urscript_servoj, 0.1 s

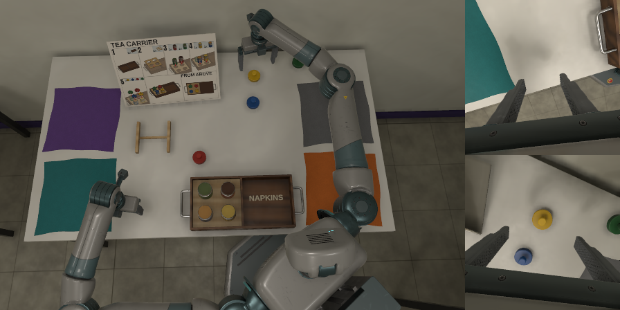R joints 94 41 -89 55 90 -95 39, 751 -446 123, 0 0 -100, -42 -91 0, 128. L joints 98 54 -87 108 97 -97 7, 569 314 158, 0 0 -100, -74 -67 0, 67. Torso joints 635. Base. Camera 170 171 1417, 24 -20 -95, -64 -77 0
servoj([1.6456, 0.7187, -1.5558, 0.9676, 1.5781, -1.6539, 0.6851]) # right
rq_move(0) # right
servoj([1.7103, 0.9441, -1.5155, 1.8873, 1.6977, -1.7010, 0.1148]) # left
rq_move(121) # left
set_torso([0.635])
set_base([0.000, 0.000, 0.0000])

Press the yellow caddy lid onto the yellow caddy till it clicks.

servoj([1.6337, 0.7155, -1.5562, 0.9600, 1.5754, -1.6431, 0.6806]) # right
rq_move(52) # right
set_base([0.000, 0.000, 0.0001])
